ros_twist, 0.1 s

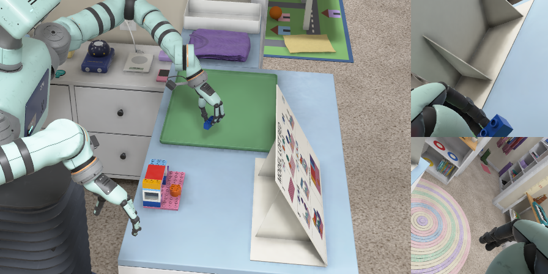R 413 -390 271, 0 0 -100, 93 -38 0, 81, tips 13 -10 103, 18 89 104, 3 90 105. L 549 230 113, 1 1 -100, -91 41 0, 10, tips 13 -27 105, 17 -49 105, 3 -50 105. Base. Camera 680 -1354 1204, -7 81 -59, 99 11 3

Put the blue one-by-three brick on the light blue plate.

right_twist: {linear: {x: 0.000, y: 0.000, z: 0.000}, angular: {x: 0.00, y: 0.00, z: 0.00}}
right_gripper: {position: 0.081}
right_thumb: {thumb_x: 0.000, thumb_y: 0.000, thumb_z: 0.000}
right_index: {index_x: 0.000, index_y: 0.000, index_z: 0.000}
right_middle: {middle_x: 0.000, middle_y: 0.000, middle_z: 0.000}
left_twist: {linear: {x: -0.133, y: -0.165, z: 0.000}, angular: {x: 0.00, y: 0.04, z: -1.19}}
left_gripper: {position: 0.000}
left_thumb: {thumb_x: 0.000, thumb_y: 0.000, thumb_z: 0.000}
left_index: {index_x: 0.000, index_y: 0.000, index_z: 0.000}
left_middle: {middle_x: 0.000, middle_y: 0.000, middle_z: 0.000}
cmd_vel: {linear: {x: 0.000, y: 0.000}, angular: {z: 0.00}}
